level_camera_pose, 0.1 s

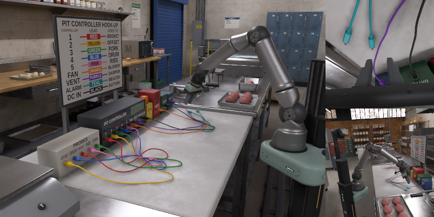R 153 407 1666, -29 91 31, -73 0 -68, 27. Camera 478, 0 26 97, 100 -1 0
R538602667471591531427500432027

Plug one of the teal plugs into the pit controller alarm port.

R543604667473591533422500437027
